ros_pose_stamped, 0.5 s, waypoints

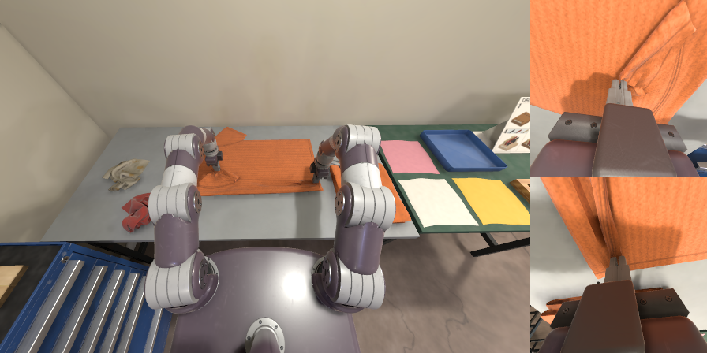R 523 -258 827, 0 0 -100, 100 2 0, 3. L 594 252 834, 0 1 -100, -100 -2 0, 2. Base. Head 0 54. Camera 18 0 1568, 58 0 -81, 0 -100 0
right_pose: {position: {x: 0.5232, y: -0.2578, z: 0.8273}, orientation: {x: 0.701, y: 0.713, z: -0.002, w: 0.000}}
right_gripper: {position: 0.0032}
left_pose: {position: {x: 0.5945, y: 0.2522, z: 0.8339}, orientation: {x: -0.713, y: 0.701, z: 0.001, w: 0.004}}
left_gripper: {position: 0.0023}
base: {forward: 0.0000, left: 0.0000, turn_left: 0.000}
head: {pan: -0.002, tilt: 0.949}

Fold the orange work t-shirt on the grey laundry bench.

right_pose: {position: {x: 0.5236, y: -0.2580, z: 0.8268}, orientation: {x: 0.703, y: 0.711, z: -0.002, w: -0.001}}
right_gripper: {position: 0.0050}
left_pose: {position: {x: 0.5985, y: 0.2522, z: 0.8319}, orientation: {x: -0.716, y: 0.698, z: -0.003, w: 0.005}}
left_gripper: {position: 0.0028}
base: {forward: 0.0000, left: -0.0002, turn_left: -0.001}
